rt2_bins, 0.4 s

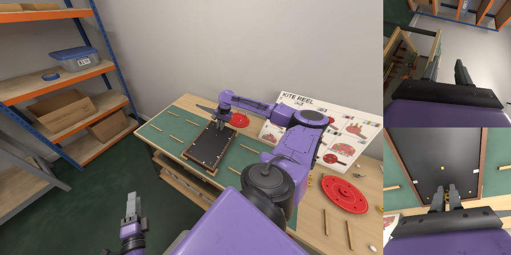R 401 -571 63, 0 1 -100, 97 22 0, 15. L 368 0 90, 90 -42 -8, 7 -3 100, 40. Base. Head -43 45. Camera 110 -56 624, 52 -48 -71, -68 -73 0

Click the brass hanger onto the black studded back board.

0 128 127 117 128 128 128 255 128 128 128 128 128 128 146 128 128 128 128 128
